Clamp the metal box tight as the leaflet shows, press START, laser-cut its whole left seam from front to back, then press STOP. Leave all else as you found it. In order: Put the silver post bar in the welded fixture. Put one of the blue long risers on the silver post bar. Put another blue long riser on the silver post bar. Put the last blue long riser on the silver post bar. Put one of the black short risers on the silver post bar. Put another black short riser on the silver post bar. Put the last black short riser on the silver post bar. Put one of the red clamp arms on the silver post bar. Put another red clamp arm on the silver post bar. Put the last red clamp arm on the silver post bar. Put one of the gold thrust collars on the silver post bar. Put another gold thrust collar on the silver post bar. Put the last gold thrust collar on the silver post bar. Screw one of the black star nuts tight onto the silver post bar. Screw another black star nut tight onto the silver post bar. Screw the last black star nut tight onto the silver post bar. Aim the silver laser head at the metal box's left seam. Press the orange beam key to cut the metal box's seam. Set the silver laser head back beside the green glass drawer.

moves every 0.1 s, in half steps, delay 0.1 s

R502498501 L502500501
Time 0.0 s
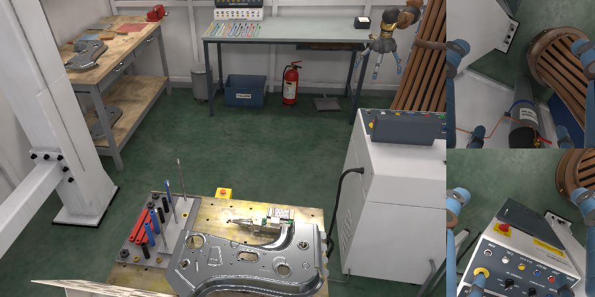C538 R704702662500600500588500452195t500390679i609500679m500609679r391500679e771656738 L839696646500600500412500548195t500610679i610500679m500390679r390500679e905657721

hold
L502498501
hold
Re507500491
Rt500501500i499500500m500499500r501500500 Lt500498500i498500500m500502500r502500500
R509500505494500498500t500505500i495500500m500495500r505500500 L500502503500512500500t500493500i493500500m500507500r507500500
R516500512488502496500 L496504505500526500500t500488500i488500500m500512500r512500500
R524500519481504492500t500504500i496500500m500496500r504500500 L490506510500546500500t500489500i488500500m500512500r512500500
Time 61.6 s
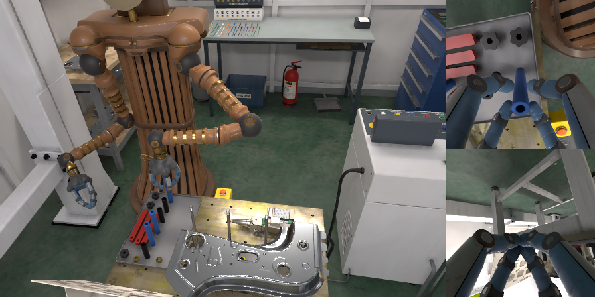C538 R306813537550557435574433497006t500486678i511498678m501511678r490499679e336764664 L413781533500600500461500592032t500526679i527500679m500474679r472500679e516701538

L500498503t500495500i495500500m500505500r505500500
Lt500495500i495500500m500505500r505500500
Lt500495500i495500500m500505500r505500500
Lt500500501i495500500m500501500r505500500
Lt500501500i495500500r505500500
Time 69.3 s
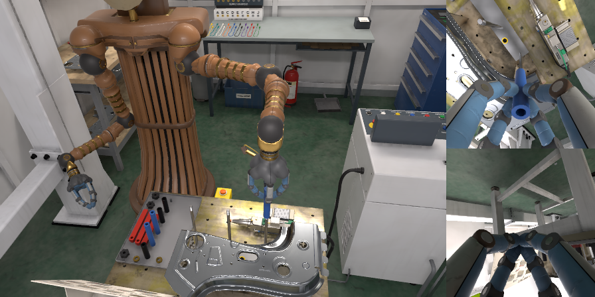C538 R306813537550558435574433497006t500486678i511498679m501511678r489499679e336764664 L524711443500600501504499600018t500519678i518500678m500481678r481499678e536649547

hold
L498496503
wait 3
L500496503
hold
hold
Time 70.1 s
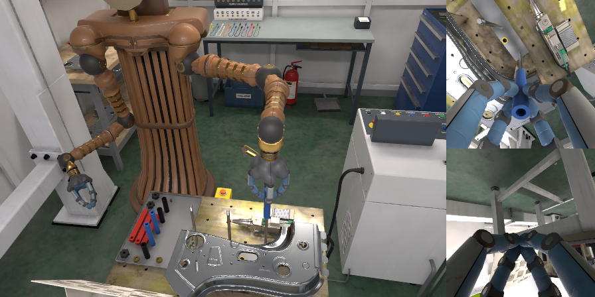C538 R306813537550558435574433497006t500486678i511498679m501511678r489499679e336764664 L524711443500600501504499600018t500519678i518500678m500481678r481499678e536649547

hold
L496522502
L496552502498500499500t500488493i489501495m500518490r512498494
L496568505492500494500t500489494i491501496m500517491r510498495e513536516
L495572506484500488500i492501496m500516491r509499495e521532525
Re500506497 L495572506478500480500t500490495m500516492r509499496e525530535
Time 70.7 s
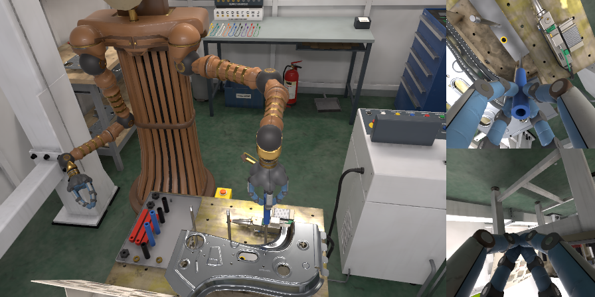C538 R306813537550558435574433497006t500486678i511498679m501511678r489499679e336764664 L524724443503600497504503600018t500519678i519500679m500481679r481499679e539656550

L494572508473500476500m500515492r508499496e526536538
L494570508471500475500t500491495r508500496e523534536
L494572508471500475500e518536532
L495574506471500475500i493501496e513538526
L495572506473500476500t500492496i494500497
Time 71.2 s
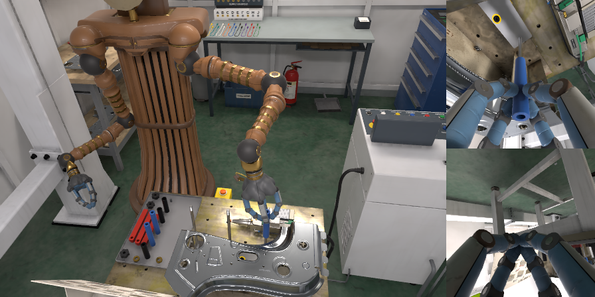C538 R306813537550557435574433497006t500486678i511498679m501511678r489499679e336764664 L524745444525593474507526596018t500518678i518500678m500480680r479498679e544665559

L493574505478502480500r510501495
L495576503481502485500
L498580503489500491500r510501495e490554500
Rt500501499i497500498 L499582502e487546494
L499572502e487542494
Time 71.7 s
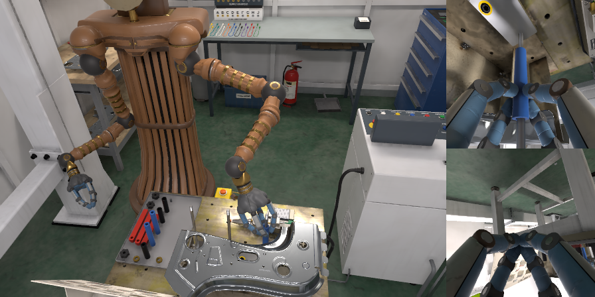C538 R306813537550558435574433497006t500486678i511498679m501511678r489499679e336764663 L523766444537584461511538592019t500518678i519500678m501479680r478498680e543679561

L499560502e488538496
L499546502496500499500
Rt500502499 L499534502
Ri496500498 L498522503
L499520502t500495498i491501496m500514493r513503493
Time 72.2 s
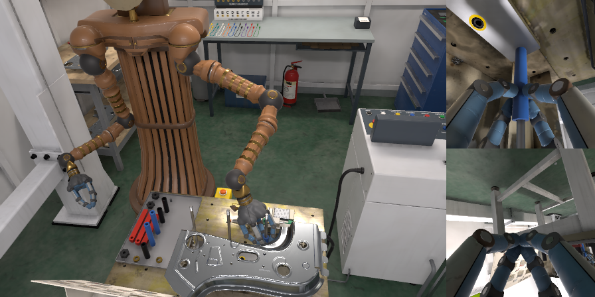C538 R306813537550557435574433497006t500485678i511498679m501511678r490499679e336764664 L523779444537583459511539591019t500517677i518499677m500478680r478497680e541686561

hold
hold
hold
L500510500503500500500t500497499i495501498m500509496r508501496
Lt500499500i499500500m500502500r502500500
Lt500501500i501500500m500499500r499500500
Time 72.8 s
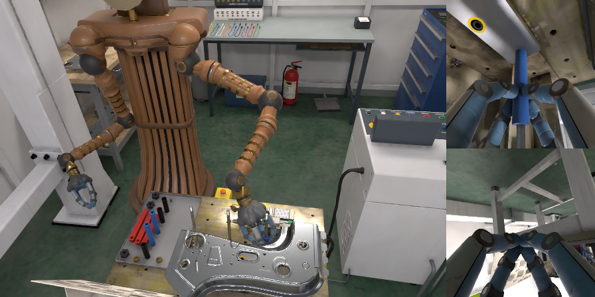C538 R306813537550557435574433497006t500486678i511498679m501511678r490499679e336764663 L523780444537584460512538592020t500518678i517498677m499478681r477498680e541686560

L499504502t500501500i502500501m500498500r499500500
L496476505502500504500t500502499i503500500m500498499r499500499
L493446509505500507500t500502499i503500500m500497499r498500499e510466500
L490426513506500505500t500508500i508501500m500492499r494501499e513452500
L489420514509500507500t500514501i514501501m500488498r488501498e511450499
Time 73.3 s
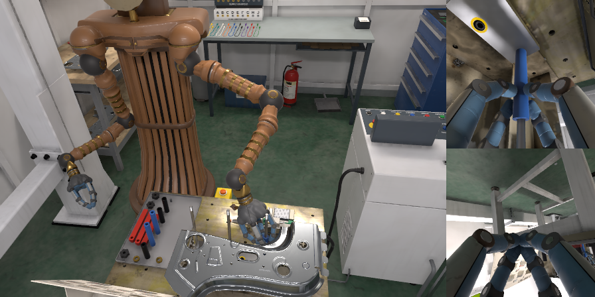C538 R306813537549558435574433497006t500486678i511498679m501511678r490499679e336764664 L522774445535586462511536593027t500521677i520498677m499474681r473498680e543680561

L491416511511500512500m501489498r489502497e508452496
L494410508516500515500i509501501m500494499r494501499e507446495
L499396504525498523500m500499500r499501501e498438480
L503378500535498530500r502500501e488436467
L493368499541500538500e474442452
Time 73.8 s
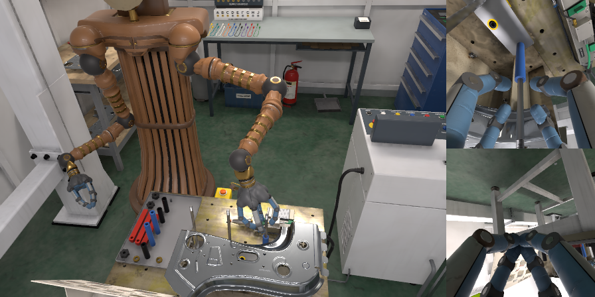C538 R306813537550557435574433497006t500486678i511498679m501511678r490499679e336764663 L521749448521595477505522597051t500534678i534500678m500464679r463500679e544664558

L473376504540500539500e466448443
L434414519526494525500e475466460
L394456534511488509500e488488483
L375482541503486500500e492494488
L371496543502486501500e486500482
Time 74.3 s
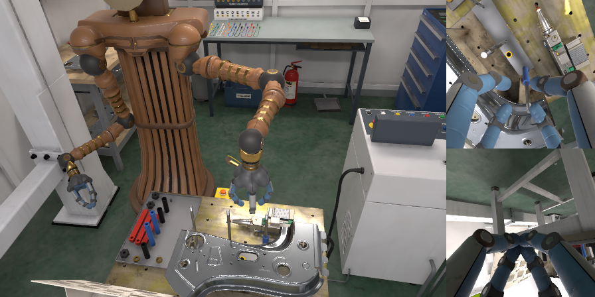C538 R306813537550558435574433497006t500486678i511498679m501511678r490499679e336764664 L503726453500600499497501600050t500534678i534500678m500465679r465500679e540656551

L370502542502486501500e483504476
L370502542502486501500e478506470
L370500542502486501500e473506466
L370500542500486503500e470506461
L370500542500486503500e464504456
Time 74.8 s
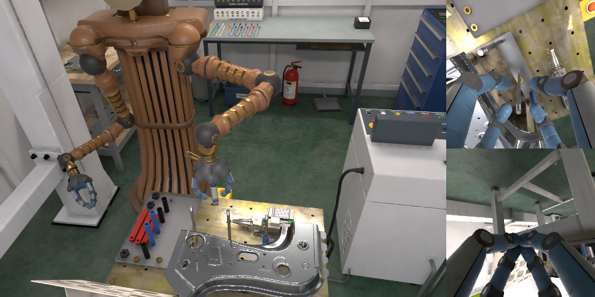C538 R306813537550558435574433497006t500486678i511498679m501511678r490499679e336764664 L468727464501600500484501599050t500534678i534500678m500465679r465500679e534656543

L371500543502486501500e456504450
L371500543502488501500e448504446
Rt500503499i496499498 L371502543502488501500e444504445
L371508543500486503500e438506443
L375518541500486503500e432512444
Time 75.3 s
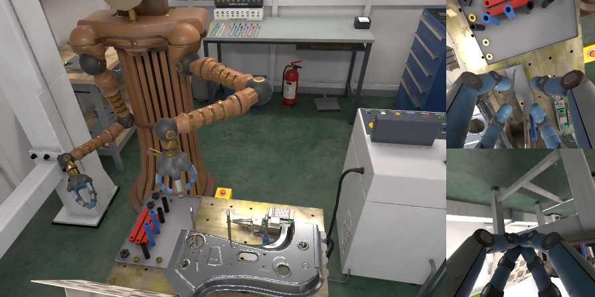C538 R306813537549558435574433497006t500486678i511498679m501511678r490499679e336764664 L433728475501600500471500596050t500534678i534500678m500465679r465500679e519656529

Rt500502499 L383540538502486501500
L396564535500486500500
L419590528499492502500
L444608519e456566481
L470608512i501500500e471560492
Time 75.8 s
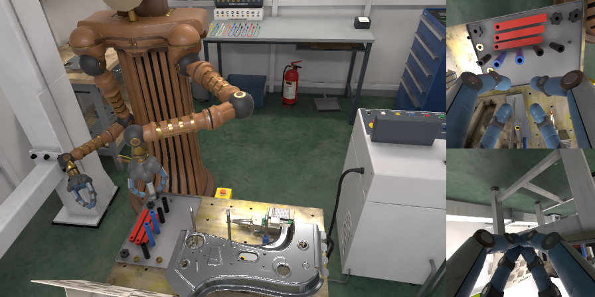C538 R306813537550558435574433497006t500486678i511498679m501511678r490499679e336765664 L406745484501600500461500592050t500534678i534500678m500465679r465500679e502669518

L489596507e484552500
L498570503
Ri496500498 L502544501
L502520501
hold
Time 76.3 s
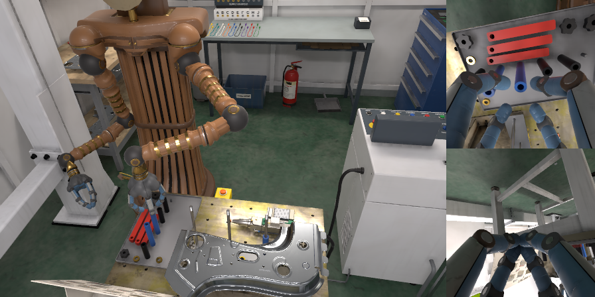C538 R306813537550557435574433497006t500486678i511498679m501511678r490499679e336764664 L403765485500600500461500592050t500534678i535500678m500465679r465500679e500678518

L502498501
hold
hold
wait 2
L502500501
hold
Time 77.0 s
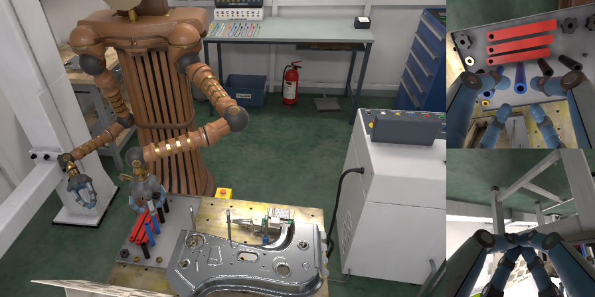C538 R306813537550557435574433497006t500486678i511498679m501511678r490499679e336764664 L403766485500600500461500592050t500534678i535500678m500465679r465500679e500678519

hold
hold
L499518502t500498500i498500500m500502500r503500500
L499540502t500496500i496500500m500505500r505500500
L499552502e493526502
L500552500t500496500i496500500m500505500r505500500e492522501
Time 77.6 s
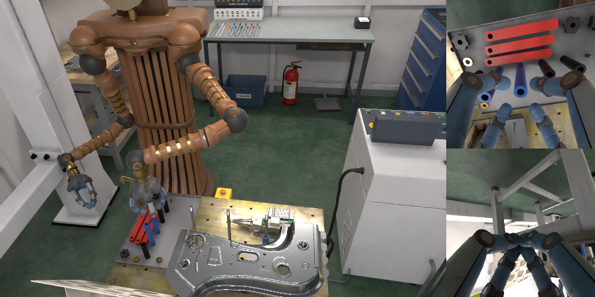C538 R306813537550557435574433497006t500486678i511498679m501511678r490499679e336764664 L403772485500600500461500592045t500532678i533500679m500467679r468500679e499682519

L500544500t500496500i496500500m500505500r505500500
L500536503i496500500m500505500r505500500
L500518503t500496500i496500500m500505500r505500500
L500504503t500496500i496500500m500505500r505500500
Li496500500m500505500r505500500
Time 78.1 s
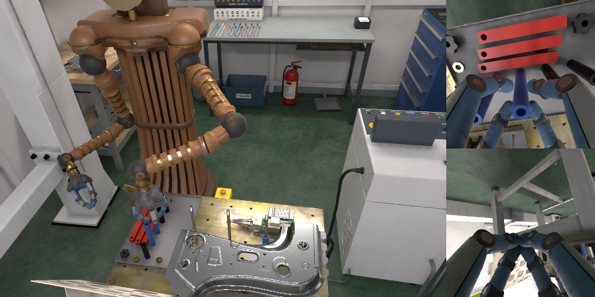C538 R306813537550557435574433497006t500486678i511498679m501511678r490499679e336764664 L403781485500600500461500592032t500526678i527500679m500474679r474500679e498687520

Lt500496501i495500500m500505500r506500500
Lt500496501i495500500m500505500r506500500
Lt500496500i495500500m500505500r506500500
Lt500494500i495500500m500506500r506500500
Lt500498499i499500499m500502499r503500499
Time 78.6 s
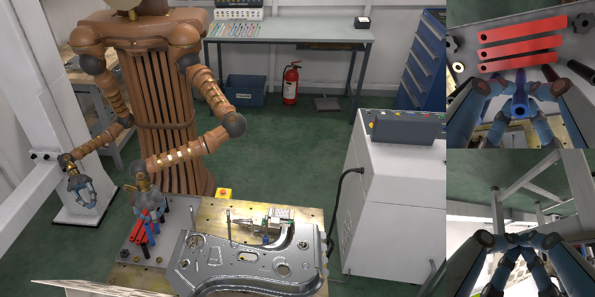C538 R306813537550557435574433497006t500486678i511498679m501511678r490499679e336764664 L403781485500600500461500592021t500521679i522500679m500480680r481500680e498687520

Lt500494497i493500496m500508495r509500495
L499496502t500490494i486500492m500515491r516500490
L499474502t500487493i482500490m500519489r519500488
L500450500r518500489
L500428500e506460492
